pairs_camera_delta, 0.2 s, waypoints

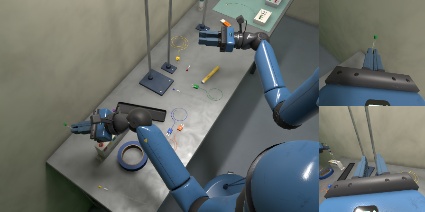R 169 -272 1052, -99 -9 8, 12 -83 54, 28. L -266 74 852, -93 14 34, 1 -91 42, 4. Base. Camera 946, -1 -54 -84

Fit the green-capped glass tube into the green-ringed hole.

R: position x=+0 y=+0 z=+0 | L: position x=+27 y=-18 z=-12 rotation rx=-2.0 ry=-4.4 rz=+7.0 grip=+1 | base forward=+0 left=+0 turn_left=+0.0
